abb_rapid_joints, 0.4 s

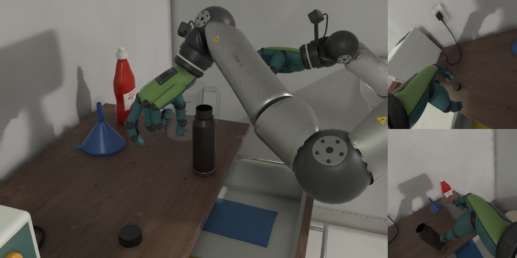R joints 19 12 -42 120 -17 -69 104, 542 15 1004, 54 66 -52, 80 -59 7, 87, tips 15 -2 126, 21 100 126, 4 100 126, -12 100 122, -28 100 105. L joints 51 39 -44 97 22 -105 76, 609 312 984, 0 0 -100, -67 -74 0, 66, tips 15 -6 124, 23 -87 125, 6 -87 125, -10 -40 66, -21 -39 59. Camera 230 917 1368, 40 -79 -47, -89 -45 -1
T_ROB_R: MoveAbsJ [18.8,12.1,-42.3,119.7,-17.2,-68.8,104.1], vmax, fine, tool0;
T_ROB_R: g_MoveTo 87.1;
T_ROB_R: Set_thumb [15.4,-2.0,125.5];
T_ROB_R: Set_index [20.8,99.8,126.1];
T_ROB_R: Set_middle [4.3,100.3,125.7];
T_ROB_R: Set_ring [-12.4,100.2,121.6];
T_ROB_R: Set_little [-27.9,99.8,104.8];
T_ROB_L: MoveAbsJ [50.9,38.6,-43.6,96.6,22.3,-105.0,76.1], vmax, fine, tool0;
T_ROB_L: g_MoveTo 65.8;
T_ROB_L: Set_thumb [14.5,-6.2,124.4];
T_ROB_L: Set_index [23.5,-86.8,125.4];
T_ROB_L: Set_middle [6.1,-87.2,125.2];
T_ROB_L: Set_ring [-9.8,-40.0,66.0];
T_ROB_L: Set_little [-21.2,-38.9,59.4];

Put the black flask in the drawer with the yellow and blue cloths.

T_ROB_R: MoveAbsJ [21.5,8.8,-49.5,112.1,-21.5,-71.8,111.9], vmax, fine, tool0;
T_ROB_R: g_MoveTo 83.2;
T_ROB_R: Set_thumb [15.4,-1.4,124.5];
T_ROB_R: Set_index [20.8,98.0,125.5];
T_ROB_R: Set_middle [4.3,97.5,125.4];
T_ROB_R: Set_ring [-12.4,98.0,121.6];
T_ROB_R: Set_little [-28.0,98.2,105.8];
T_ROB_L: MoveAbsJ [45.8,40.9,-42.3,87.6,19.1,-98.0,81.5], vmax, fine, tool0;
T_ROB_L: g_MoveTo 65.5;
T_ROB_L: Set_thumb [14.6,-6.3,124.4];
T_ROB_L: Set_index [23.5,-87.0,125.4];
T_ROB_L: Set_middle [5.9,-87.4,125.2];
T_ROB_L: Set_ring [-9.8,-40.0,66.2];
T_ROB_L: Set_little [-20.9,-38.9,59.4];
